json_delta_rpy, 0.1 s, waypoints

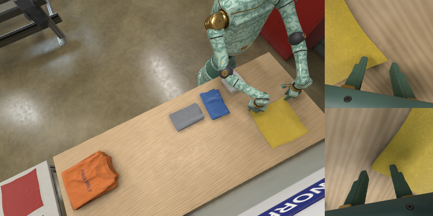R 565 -152 842, 5 4 -100, 77 64 7, 39. L 585 128 842, 5 -5 -100, -66 74 -7, 41. Base. Camera 741 -858 2189, -36 8 -93, 44 89 -9

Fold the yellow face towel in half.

{"right": {"position": {"x": 0.0, "y": 0.0, "z": -15.0}, "rotation": {"roll": -0.1, "pitch": -0.2, "yaw": -0.1}}, "left": {"position": {"x": 0.0, "y": 0.0, "z": -15.0}, "rotation": {"roll": -1.3, "pitch": -1.0, "yaw": 0.6}}, "base": {"forward": 0.3, "left": 0.1, "turn_left": 0.0}}
